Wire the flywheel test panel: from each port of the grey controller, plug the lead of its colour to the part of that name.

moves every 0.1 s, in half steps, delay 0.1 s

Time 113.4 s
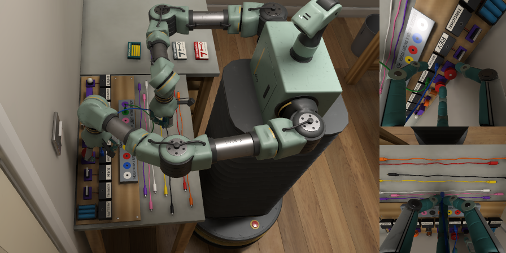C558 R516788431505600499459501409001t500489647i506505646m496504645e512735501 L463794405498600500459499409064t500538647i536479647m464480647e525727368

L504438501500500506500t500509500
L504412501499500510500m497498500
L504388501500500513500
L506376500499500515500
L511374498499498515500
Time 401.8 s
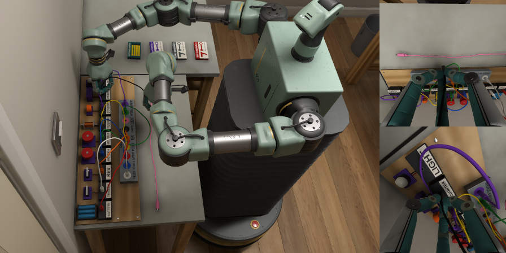C558 R457809478506599488558486419002t500486648i504505645m495505645e515737517 L509788444498600496558498419001t500512647i505496645m495495646e523732378

hold
hold
hold
Rt500510493i490492492m511491491
Rt500492498i507502500m493502500
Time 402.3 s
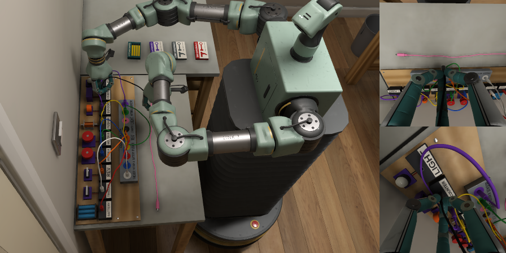C558 R457809478507599488558486420002t500486647i504505645m495505645e515737517 L509788444498600496558498419001t500512647i505496645m495495646e523732377

Rt500492498i508501500
Rt500492498i509500500m493502500
Rt500489498i509500499m493502499
Rt500485501i507504500m493503499
Rt500486502i508507502m491505501
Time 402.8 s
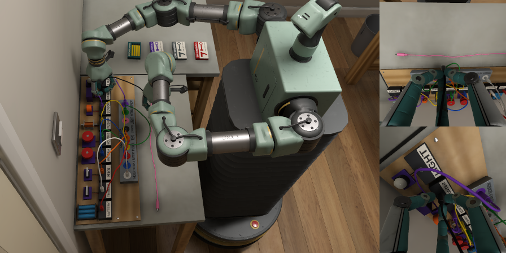C558 R457810478507599488558486419026t500470645i515506644m486507644e515738518 L509788444498600496558498419001t500512647i505496645m495495646e523732377

Rt500492502i510508503m490507502
Ri510507502m489507502
Ri510507501m489507501
Ri510506501m489507501
Ri510506500m491506501
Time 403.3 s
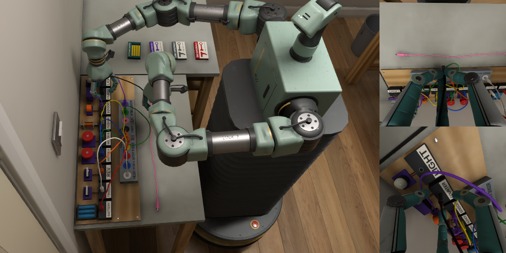C558 R457810478507599488558486419057t500462647i531518647m469518646e515738518 L509788444498600496558498419001t500512647i505496645m495495646e523732377

Rt500501500
Rm497502500
R504492499
R504488501
R501486503501500503500
